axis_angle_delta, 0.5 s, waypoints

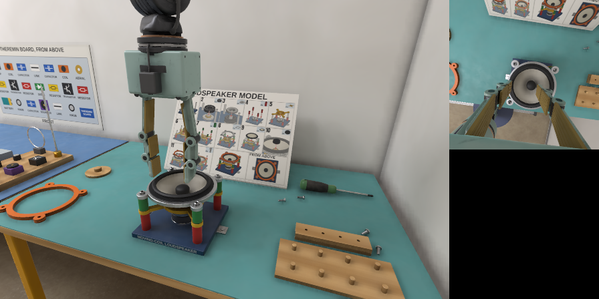R 530 -310 142, 0 0 -100, 0 -100 0, 73. Camera 96 -565 375, 89 27 -36, 30 -95 2

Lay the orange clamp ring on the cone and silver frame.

position: -1.5 14.9 0.8; rotation: -0.39 0.09 -0.92 0.2; gripper: 14.9
